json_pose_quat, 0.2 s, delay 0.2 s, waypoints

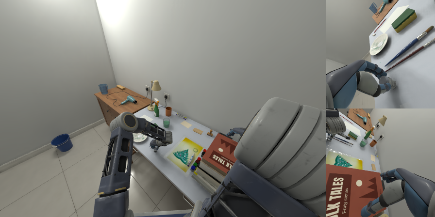R 496 -381 346, 0 0 -100, 100 0 0, 81, tips 13 -10 103, 18 89 104, 3 90 105, -11 90 102. L 706 31 43, 0 0 -100, -50 -87 0, 17, tips 13 -23 104, 20 -52 105, 5 -55 105, -9 -36 47. Camera 151 -5 795, 83 -4 -56, -5 -100 0
{"right": {"position": [0.496, -0.381, 0.346], "rotation": [0.001, -0.707, -0.707, 0.001], "gripper": 0.081, "thumb": [0.013, -0.010, 0.103], "index": [0.018, 0.089, 0.104], "middle": [0.003, 0.090, 0.105], "ring": [-0.011, 0.090, 0.102]}, "left": {"position": [0.706, 0.031, 0.043], "rotation": [0.002, -0.966, 0.259, 0.001], "gripper": 0.017, "thumb": [0.013, -0.023, 0.104], "index": [0.020, -0.052, 0.105], "middle": [0.005, -0.055, 0.105], "ring": [-0.009, -0.036, 0.047]}}

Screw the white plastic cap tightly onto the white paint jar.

{"right": {"position": [0.495, -0.381, 0.346]}, "left": {"position": [0.705, 0.029, 0.037], "rotation": [-0.001, -0.840, 0.543, 0.002], "gripper": 0.003, "thumb": [0.014, -0.050, 0.093], "index": [0.018, -0.039, 0.100], "middle": [0.005, -0.042, 0.100], "ring": [-0.009, -0.035, 0.048]}}
